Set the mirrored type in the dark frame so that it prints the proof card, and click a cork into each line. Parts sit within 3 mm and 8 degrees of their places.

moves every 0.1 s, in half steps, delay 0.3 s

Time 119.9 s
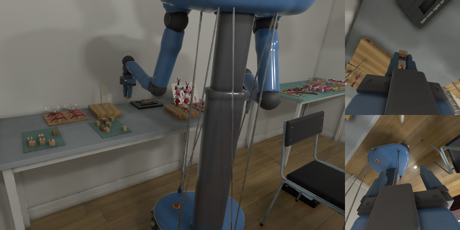C520 R608609577500600500600500509094e616565499 L433604618496600503587505451023e483569560

L529522602500534498500
L520530580500528500500
L513540559502520500500
L508540538502512500500
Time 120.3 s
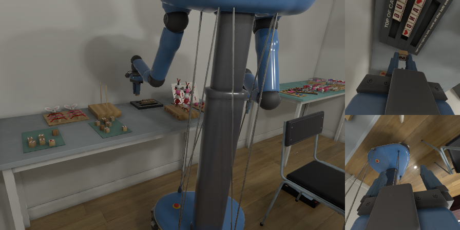C520 R608609577500600500600500509094e616565499 L442607646500600499565500424023e480560579

L503532517502506500500
L499520506
L500508500
hold
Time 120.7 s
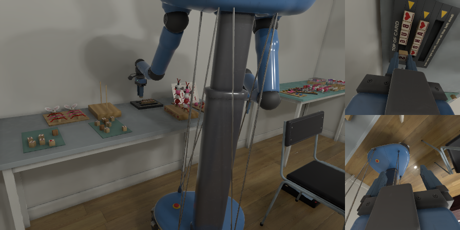C520 R608609577500600500600500509094e616565499 L445615657500600500555500416023e479555585

hold
hold
hold
hold
